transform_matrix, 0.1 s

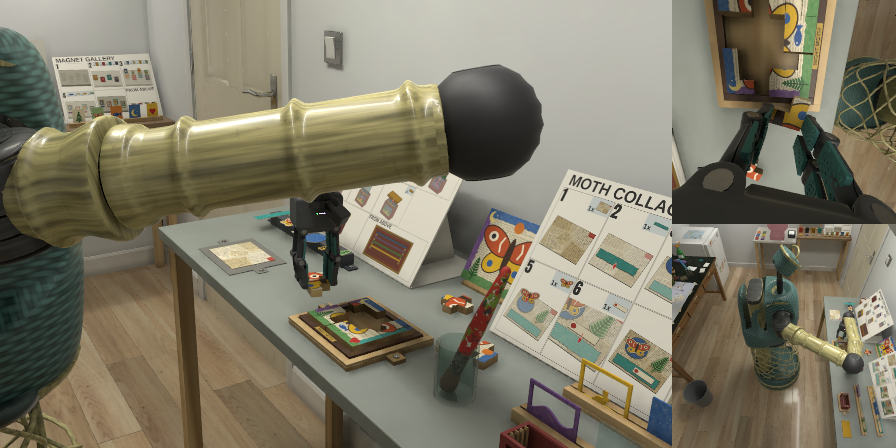R 565 -106 879, 0 0 -100, -95 31 0, 38. Camera -67 -1032 1355, 56 76 -33, 81 -59 1
matrix: -0.314 -0.949 -0.002 0.565 -0.949 0.314 0.005 -0.106 -0.004 0.003 -1.000 0.879; gripper: 0.038

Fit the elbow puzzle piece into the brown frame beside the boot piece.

matrix: -0.592 -0.806 -0.002 0.571 -0.806 0.592 -0.003 -0.129 0.003 -0.001 -1.000 0.878; gripper: 0.033
